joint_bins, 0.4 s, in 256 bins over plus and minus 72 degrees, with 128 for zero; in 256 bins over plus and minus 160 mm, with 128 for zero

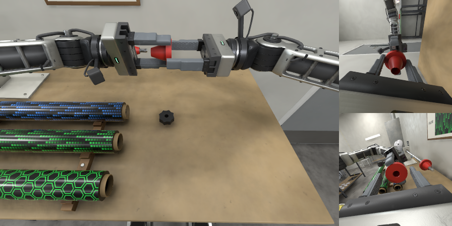R joints 77 51 -85 107 -6 34 -92, 429 -6 215, 1 100 0, 100 -1 -4, 76. L joints 92 50 -103 105 14 37 -35, 432 9 216, -1 -100 0, 27 0 -96, 55. Torso joints 321. Base. Head 0 51. Camera 116 0 388, 63 0 -78, 0 -100 0

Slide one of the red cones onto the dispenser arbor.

128 127 128 128 128 127 128 176 128 128 128 128 128 128 128 104 128 128 128 128 128 128
